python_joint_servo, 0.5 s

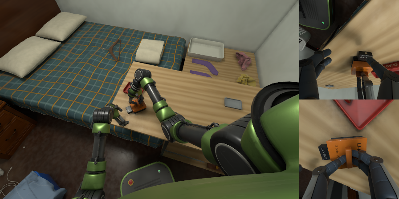R joints -7 22 75 38 -100 96, 575 -96 844, -7 -5 -100, 15 -99 4, 7, tips 0 -13 144, 12 11 146, -12 11 147. L joints -20 -3 106 0 -60 -145, 496 22 855, 1 -39 -92, 99 11 -3, 86, tips 0 52 145, 12 -51 147, -12 -51 146. Torso joints 655. Base. Camera 100 -22 1646, 50 -17 -85, -32 -95 0
right.servo_j([-0.128, 0.391, 1.306, 0.666, -1.738, 1.679])
right.gripper.move(0.007)
right.move_thumb(0.000, -0.013, 0.144)
right.move_index(0.012, 0.011, 0.146)
right.move_middle(-0.012, 0.011, 0.147)
left.servo_j([-0.341, -0.052, 1.859, -0.005, -1.048, -2.537])
left.gripper.move(0.086)
left.move_thumb(0.000, 0.052, 0.145)
left.move_index(0.012, -0.051, 0.147)
left.move_middle(-0.012, -0.051, 0.146)
torso.move(0.655)
base.move(0.000, 0.000, 0.000)

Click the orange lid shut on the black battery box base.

right.servo_j([-0.155, 0.341, 1.363, 0.610, -1.682, 1.662])
right.gripper.move(0.000)
right.move_thumb(0.000, 0.023, 0.120)
right.move_index(0.012, -0.020, 0.127)
right.move_middle(-0.012, -0.022, 0.127)
left.move_index(0.012, -0.052, 0.146)
